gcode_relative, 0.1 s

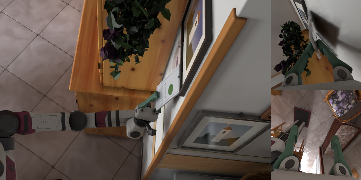R 271 -287 424, 0 0 -100, 0 -100 0, 100. L 661 268 518, 38 30 87, 92 -13 -36, 6. Camera 449 -231 1704, 10 41 -91, 99 -6 8

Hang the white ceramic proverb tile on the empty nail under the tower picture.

T2 G91 G1 X0.0 Y-0.1 Z-0.7 A0.0 B0.4 C0.1 S0.3
